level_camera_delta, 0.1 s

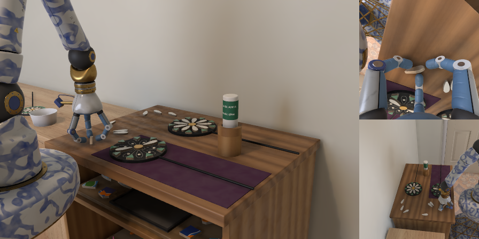R -279 385 1007, 0 100 -1, 66 1 75, 31, tips 0 -24 132, 21 12 133, -20 12 133. Base. Camera 391, -1 31 95, 100 3 0

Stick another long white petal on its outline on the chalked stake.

R493499499500500500500t500500500i500500500m500500501 B500500500
